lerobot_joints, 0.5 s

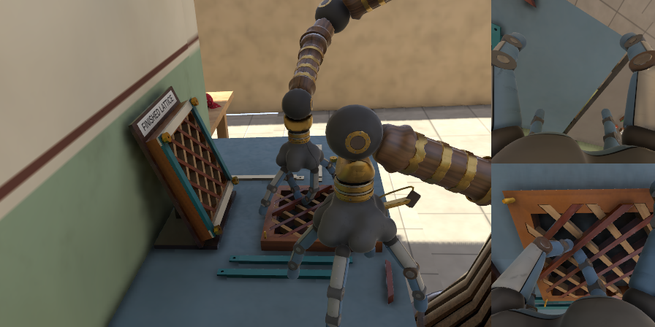R joints 19 69 -113 90 67 -69 -54, 586 27 42, 0 0 -100, -69 73 0, 6, tips 0 -13 178, 140 0 161, 0 13 178, -141 0 160. L joints 96 35 -77 112 38 -115 -24, 479 562 169, 0 0 -100, -94 34 0, 195, tips 0 110 179, 110 0 179, 0 -110 179, -110 0 179. Torso joints 511. Base. Camera 527 1216 713, 16 -89 -42, -99 -14 -9
{"right_j1.pos": 19.2, "right_j2.pos": 68.6, "right_j3.pos": -113.0, "right_j4.pos": 90.3, "right_j5.pos": 66.7, "right_j6.pos": -68.9, "right_j7.pos": -53.6, "right_grip.pos": 3, "right_thumb_x.pos": 0.0, "right_thumb_y.pos": -12.9, "right_thumb_z.pos": 178.2, "right_index_x.pos": 140.0, "right_index_y.pos": 0.0, "right_index_z.pos": 160.5, "right_middle_x.pos": 0.3, "right_middle_y.pos": 12.7, "right_middle_z.pos": 178.5, "right_ring_x.pos": -140.8, "right_ring_y.pos": 0.3, "right_ring_z.pos": 160.0, "left_j1.pos": 96.1, "left_j2.pos": 35.1, "left_j3.pos": -76.7, "left_j4.pos": 111.6, "left_j5.pos": 38.0, "left_j6.pos": -115.0, "left_j7.pos": -23.7, "left_grip.pos": 100, "left_thumb_x.pos": 0.0, "left_thumb_y.pos": 109.7, "left_thumb_z.pos": 178.8, "left_index_x.pos": 109.8, "left_index_y.pos": 0.0, "left_index_z.pos": 178.8, "left_middle_x.pos": 0.0, "left_middle_y.pos": -109.8, "left_middle_z.pos": 178.8, "left_ring_x.pos": -109.8, "left_ring_y.pos": 0.0, "left_ring_z.pos": 178.8, "t1.pos": 510.7, "forward.pos": 0.0, "left.pos": 0.0, "turn_left.pos": 0.0}

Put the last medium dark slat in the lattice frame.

{"right_j1.pos": 18.9, "right_j2.pos": 67.7, "right_j3.pos": -113.3, "right_j4.pos": 89.0, "right_j5.pos": 66.4, "right_j6.pos": -68.3, "right_j7.pos": -54.3, "right_grip.pos": 0, "right_thumb_x.pos": 0.0, "right_thumb_y.pos": 0.0, "right_thumb_z.pos": 170.3, "right_index_x.pos": 141.5, "right_index_y.pos": 0.0, "right_index_z.pos": 159.1, "right_middle_x.pos": 0.2, "right_middle_y.pos": -7.1, "right_middle_z.pos": 165.6, "right_ring_x.pos": -143.1, "right_ring_y.pos": 0.3, "right_ring_z.pos": 157.9, "left_j1.pos": 96.1, "left_j2.pos": 35.1, "left_j3.pos": -76.7, "left_j4.pos": 111.6, "left_j5.pos": 38.0, "left_j6.pos": -115.0, "left_j7.pos": -23.7, "left_grip.pos": 100, "left_thumb_x.pos": 0.0, "left_thumb_y.pos": 109.7, "left_thumb_z.pos": 178.8, "left_index_x.pos": 109.8, "left_index_y.pos": 0.0, "left_index_z.pos": 178.8, "left_middle_x.pos": 0.0, "left_middle_y.pos": -109.8, "left_middle_z.pos": 178.8, "left_ring_x.pos": -109.8, "left_ring_y.pos": 0.0, "left_ring_z.pos": 178.8, "t1.pos": 510.7, "forward.pos": 0.0, "left.pos": 0.0, "turn_left.pos": 0.0}
